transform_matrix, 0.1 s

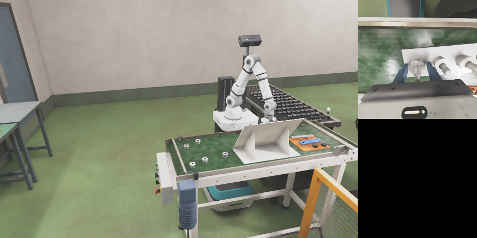R 396 147 34, 0 0 -100, -10 99 0, 50. Base. Camera 1935 -857 932, -90 17 -41, 20 98 -3
matrix: -0.995 -0.102 0.005 0.396 -0.102 0.995 0.002 0.147 -0.005 0.002 -1.000 0.034; gripper: 0.050
base: 0.000 0.000 0.000

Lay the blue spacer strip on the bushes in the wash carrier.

matrix: -0.995 -0.102 0.005 0.396 -0.102 0.995 0.002 0.147 -0.005 0.001 -1.000 0.038
